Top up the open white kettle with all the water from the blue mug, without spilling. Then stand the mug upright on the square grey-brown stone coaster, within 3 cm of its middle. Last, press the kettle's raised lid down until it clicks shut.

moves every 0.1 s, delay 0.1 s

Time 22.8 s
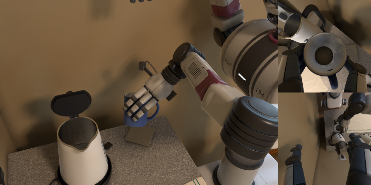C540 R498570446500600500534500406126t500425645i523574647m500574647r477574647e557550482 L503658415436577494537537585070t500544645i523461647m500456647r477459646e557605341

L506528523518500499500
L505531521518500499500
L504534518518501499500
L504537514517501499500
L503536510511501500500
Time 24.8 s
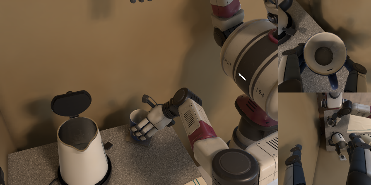C540 R498570446500600500534500406126t500425645i523574647m500574647r477574647e557550482 L506693429438574526539501592073t500545644i523460647m500455647r477458647e556636337

Lt500503500i500497500m500497500r500497500
Lt500507500i500490500m500493500r500492500
Lt500512500i500486500m500491500r500489500
Lt500509501i500489500m500494500
Lt500505500
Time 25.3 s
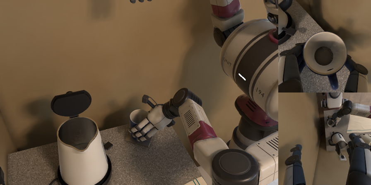C540 R498570446500600500534500406126t500425645i523574647m500574647r477574647e557550482 L506693429438574526539500592089t500554645i523448647m500447647r477449647e556636337

hold
hold
hold
L503497498
L507491496
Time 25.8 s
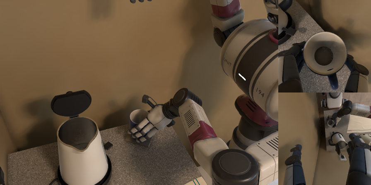C540 R498570446500600500534500406126t500425645i523574647m500574647r477574647e557550482 L506693429438574526539500592093t500557645i523445647m500446647r477445647e556636337

L513480495
L518469493e505483489
L514461493t500491500i500504499m500504499r500505500e506478488
L504459494500499500500
L490457497501498501500t500493500i500504500m500504500r500505500
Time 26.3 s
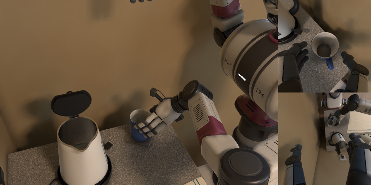C540 R498569446500600500534500406126t500425645i523574647m500574647r477574647e557550482 L513678426438574526539500592087t500553645i523447647m500448647r477447647e558626332

L476458500501498502500t500498500i500505500m500505500r500505500
L466460502501497503500i500506500m500505500r500505500e497480508
L460463503501497504500m500505500r500505500e495484512
L458465504501497505500t500498500i500505500m500505500r500505500e494486514
L457467504501496505500t500497500i500505500m500505500r500505500e493489516
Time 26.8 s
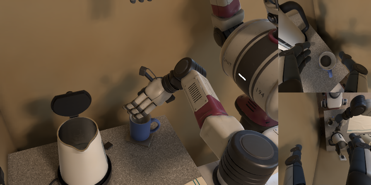C540 R498570446500600500534500406126t500425645i523574647m500574647r477574647e557550482 L497657426433571524535500594077t500550645i523454646m500455646r477454647e557615336

L456468504501496505500t500496500i500505500m500505500r500505500
L455468504502496505500t500496500i500505500m500505500r500505500
L456468504502496505500t500496500i500505500m500505500r500505500
L456469503501497505500t500495500i500505500m500505500r500505500
L456470503501497505500t500495500i500505500m500505500r500505500
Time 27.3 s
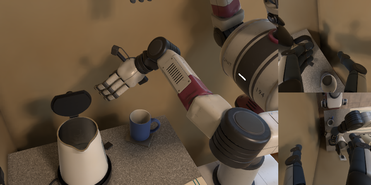C540 R498570446500600500534500406126t500425645i523574647m500574647r477574647e557550482 L474640429427565521528500596066t500545645i523461646m500462647r477461647e553609348

L457472501501497504500t500495500i500505500m500505500r500505500e492497526
L462476498501497504500t500495500i500505500m500505500r500505500e493497524
L470484494t500495500i500505500m500505500r500505500e496498516
L482491489t500495500i500505500m500505500r500505500
L495501482t500495500i500505500m500505500r500505500
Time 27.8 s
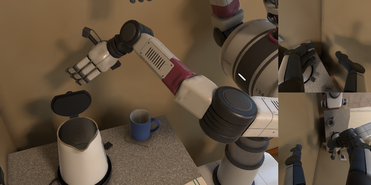C540 R498569446500600500534500406126t500425645i523574647m500574647r477574647e557550482 L455628429423561519524500597054t500539645i523467646m500468647r477468647e551607358

L504505476t500495500i500505500m500505500r500505500
L509506473t500495500i500505500m500505500r500505500
L510505473t500495500i500505500m500505500r500505500
L510506473t500495500i500505500m500505500r500505500
L510506472t500495500i500505500m500505500r500505500
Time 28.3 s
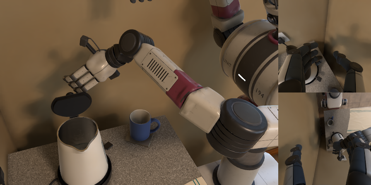C540 R498569446500600500534500406126t500425645i523574647m500574647r477574647e557551482 L457630415422560519524500597039t500532645i523475646m500475647r477475647e555609344

L510504472t500495500i500505500m500505500r500505500
L510505473t500495500i500505500m500505500r500505500e512508475
L510507474t500495500i500505500m500505500r500505500
L509512475t500495500i500505500m500505500r500505500
L508516476t500495500i500505500m500505500r500505500
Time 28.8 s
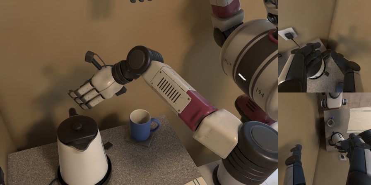C540 R498569446500600500534500406126t500425645i523574647m500574647r477574647e557550482 L462633401422560519524500597025t500526645i523482646m500483647r477482647e561613331

L507519480t500495500i500505500m500505500r500505500
L505519486t500495500i500505500m500505500r500505500
L503514492t500495500i500505500m500505500r500505500
L501507497t500495500i500505500m500505500r500505500
Lt500495500i500505500m500505500r500505500
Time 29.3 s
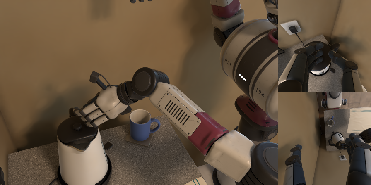C540 R498570446500600500534500406126t500425645i523574647m500574647r477574647e557550482 L465641393422560519524500597012t500519645i523489647m500490647r477489647e564617324

L500500500t500495500i500505500m500505500r500506500
Lt500495500i500505500m500504500
Lt500495500m500503500
L500501500t500495500
L500503500t500495500
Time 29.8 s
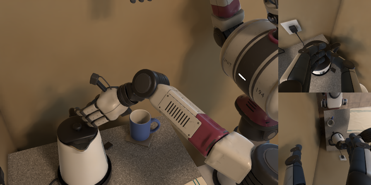C540 R498569446500600500534500406126t500425645i523574647m500574647r477574647e557550482 L465642393422560519524500597000t500513645i523495647m500495647r477495647e565617324

L500505499t500495500
L500506499t500499499
L501506499t500496498i500502499m500503498r500502499
L501505500
L500506500m500503499
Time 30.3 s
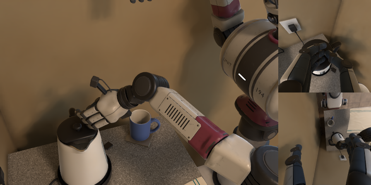C540 R498569446500600500534500406126t500425645i523574647m500574647r477574647e557550482 L465644392422560519524500597000t500509645i523497646m500495647r477497646e565618324

L500508500m500503499
L500509499
L500511500
L500513500
L500515500
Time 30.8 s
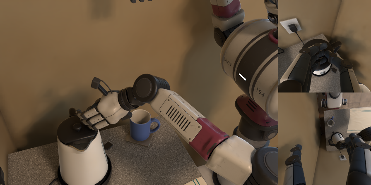C540 R498569446500600500534500406126t500425645i523574647m500574647r477574647e557550482 L465644392422559519524501597000t500509645i523498646m500494647r477500644e565618323

L499500501500500499500
hold
hold
hold
hold
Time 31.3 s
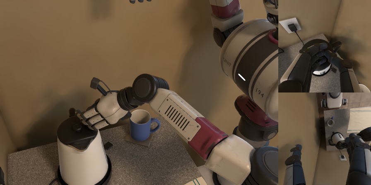C540 R498570446500600500534500406126t500425645i523574647m500574647r477574647e557550482 L465645392422560519524500597000t500509645i523498646m500494647r477499645e565618324

hold
L501492500
L504483500t500498499i500499500m500502499r500498500
L509474498t500513505i500483505m500487504r500483505
L515469496500500499500t500544507i500459508m500456506r500454508
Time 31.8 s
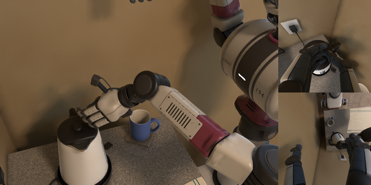C540 R498569446500600500534500406126t500425645i523574647m500574647r477574647e557550482 L466641392422560519524500597000t500509645i523498646m500494647r477498646e565616324

L522465494t500563501i500438502m500446503r500434501e512484491
L526465494i500444496m500446496
L526470494m500465493r500466493
L523475495t500518494i500483495
L518483496t500509496m500493497
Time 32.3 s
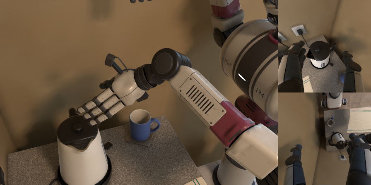C540 R498569446500600500534500406126t500425645i523574647m500574647r477574647e557550482 L478623389422560519524500597121t500569648i523430648m500430649r477430648e573606318

L512489497r500498499
hold
L501499500
hold
L500500500
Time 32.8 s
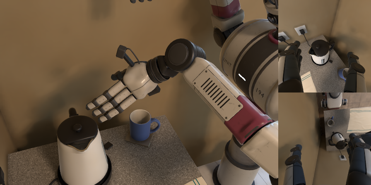C540 R498570446500600500534500406126t500425645i523574647m500574647r477574647e557550482 L482618388422560519524500597126t500575645i523426647m500426647r477426647e575604317

hold
hold
hold
hold
hold
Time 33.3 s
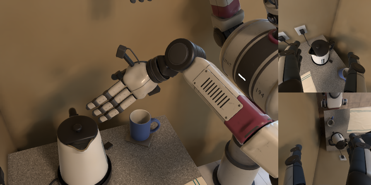C540 R498569446500600500534500406126t500425645i523574647m500574647r477574647e557550482 L482618388423560519524500597126t500576645i523426647m500426647r477426647e575604317

hold
hold
hold
hold
hold
